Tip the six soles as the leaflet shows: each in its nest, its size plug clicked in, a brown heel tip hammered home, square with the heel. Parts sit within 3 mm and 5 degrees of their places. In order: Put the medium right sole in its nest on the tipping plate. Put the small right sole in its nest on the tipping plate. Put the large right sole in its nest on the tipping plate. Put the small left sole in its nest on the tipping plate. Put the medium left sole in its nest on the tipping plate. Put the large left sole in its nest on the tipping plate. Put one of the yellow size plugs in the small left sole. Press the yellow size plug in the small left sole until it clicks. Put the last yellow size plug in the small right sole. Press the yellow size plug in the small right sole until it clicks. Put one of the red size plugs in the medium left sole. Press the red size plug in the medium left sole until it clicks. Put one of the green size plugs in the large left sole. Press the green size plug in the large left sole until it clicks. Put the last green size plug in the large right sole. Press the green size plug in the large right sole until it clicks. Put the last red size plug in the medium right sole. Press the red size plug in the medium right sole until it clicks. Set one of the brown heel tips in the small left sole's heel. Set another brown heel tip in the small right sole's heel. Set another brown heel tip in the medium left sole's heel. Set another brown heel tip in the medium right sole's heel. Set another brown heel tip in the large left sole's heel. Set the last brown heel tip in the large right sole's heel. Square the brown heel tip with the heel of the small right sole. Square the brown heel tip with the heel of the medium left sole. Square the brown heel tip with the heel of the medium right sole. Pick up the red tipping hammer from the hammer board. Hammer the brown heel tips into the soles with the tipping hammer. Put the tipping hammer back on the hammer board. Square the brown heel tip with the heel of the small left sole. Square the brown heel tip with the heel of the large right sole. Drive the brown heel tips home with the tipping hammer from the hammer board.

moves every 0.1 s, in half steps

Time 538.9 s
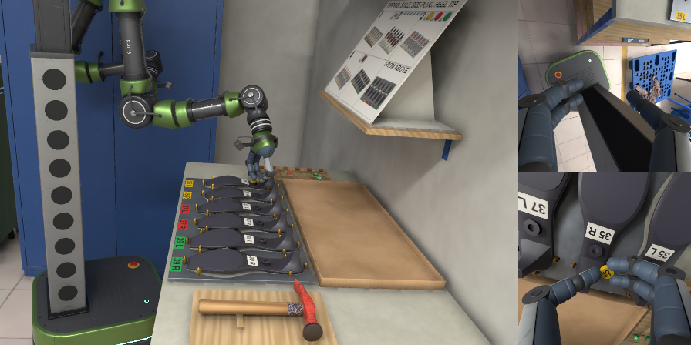C519 R512606562500600500452500588007t500488629i512511630m488513631e419565586 L412587655516591461496461408058t500539646i512463647m488463647e319553678

R490538475500508500500
hold
R497508497498502499500
hold
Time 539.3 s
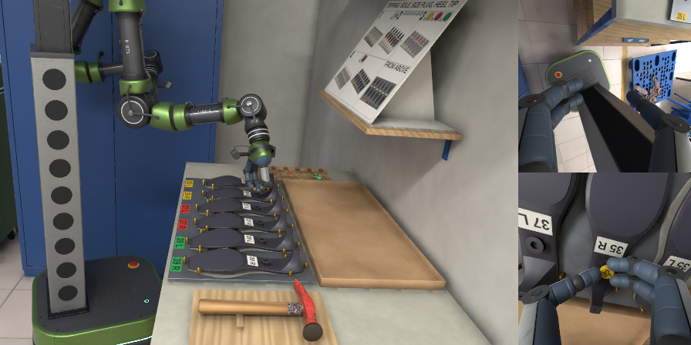C519 R511611557500600500457500590007t500488629i512511630m488513631e418565585 L412587655516591461496461408058t500539646i512463647m488463647e319553678

hold
hold
R500504500
R500508500
